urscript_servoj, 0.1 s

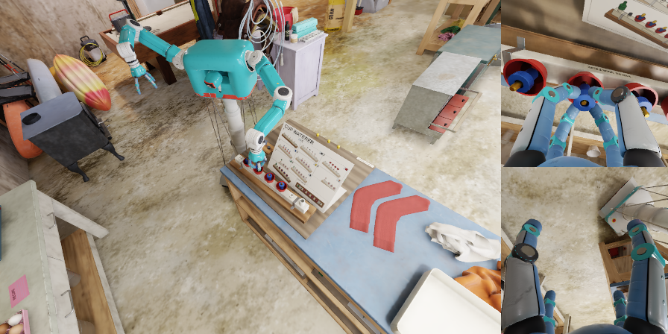R joints -5 127 23 119 130 -84 -54, 310 -375 1236, 1 1 -100, 1 100 1, 126, tips 0 -73 123, 72 0 123, 0 72 123, -72 0 123. L joints 58 54 -53 63 -102 85 139, 559 407 961, 2 -3 -100, -51 86 -4, 19, tips 0 16 123, 16 0 123, 0 -17 123, -17 0 123. Torso joints 542. Base. Camera 1203 718 1849, -55 -31 -78, -33 94 -14
servoj([-0.0865, 2.2232, 0.4072, 2.0690, 2.2757, -1.4679, -0.9477]) # right
rq_move(0) # right
set_thumb([0.000, -0.073, 0.123]) # right
set_index([0.072, 0.000, 0.123]) # right
set_middle([0.000, 0.072, 0.123]) # right
set_ring([-0.072, 0.000, 0.123]) # right
servoj([1.0168, 0.9379, -0.9281, 1.1072, -1.7783, 1.4837, 2.4214]) # left
rq_move(216) # left
set_thumb([0.000, 0.016, 0.123]) # left
set_index([0.016, 0.000, 0.123]) # left
set_middle([0.000, -0.017, 0.123]) # left
set_ring([-0.017, 0.000, 0.123]) # left
set_torso([0.542])
set_base([0.000, 0.000, 0.0000])

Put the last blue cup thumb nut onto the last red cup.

servoj([-0.0891, 2.2253, 0.4077, 2.0675, 2.2766, -1.4664, -0.9491]) # right
servoj([1.0187, 0.9227, -0.9447, 1.0745, -1.7708, 1.4696, 2.2048]) # left
rq_move(245) # left
set_thumb([0.000, 0.000, 0.114]) # left
set_index([-0.005, 0.000, 0.110]) # left
set_middle([0.000, 0.006, 0.109]) # left
set_ring([0.005, 0.000, 0.111]) # left
set_base([0.000, 0.000, -0.0002])
